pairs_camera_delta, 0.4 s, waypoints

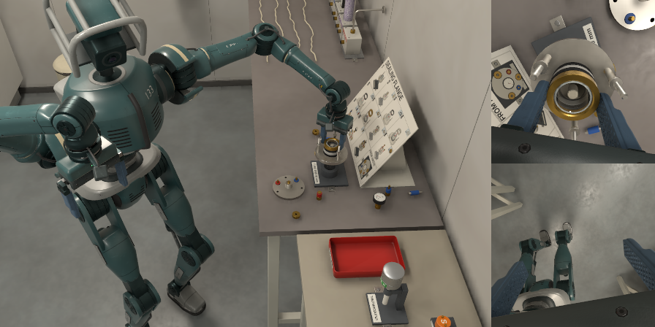R -306 66 1096, 3 72 69, -69 52 -51, 110. L 296 -71 1785, 3 73 69, -83 -37 42, 55. Base. Camera 1337, -3 -72 -69

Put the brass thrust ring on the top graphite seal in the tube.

R: position x=+0 y=+0 z=+0 | L: position x=+0 y=+1 z=+1 grip=+15 | base forward=+0 left=+0 turn_left=+0.0
